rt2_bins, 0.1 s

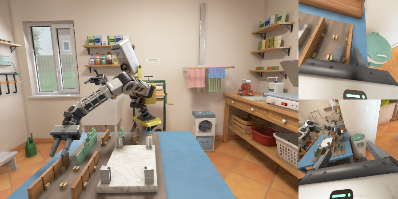R 327 -182 322, 57 81 -17, 82 -57 0, 110. L 620 506 92, 44 69 -57, 85 -53 0, 34. Base. Camera 611 1203 403, -50 -85 -17, -86 51 -2

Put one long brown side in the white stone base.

0 128 128 128 128 128 128 0 129 128 127 128 127 129 176 128 128 128
